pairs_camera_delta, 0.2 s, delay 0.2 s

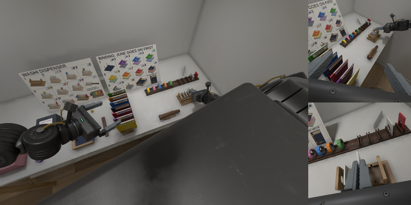R 268 -86 866, -36 -40 84, 93 -25 28, 3. L -187 44 490, 55 -30 78, 74 62 -28, 110. Base. Camera 1607, 0 -49 -87

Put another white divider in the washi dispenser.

R: position x=+0 y=+9 z=+12 rotation rx=+0.1 ry=+0.0 rz=+0.1 grip=-3 | L: position x=+0 y=-1 z=+1 | base forward=+0 left=+0 turn_left=+0.0
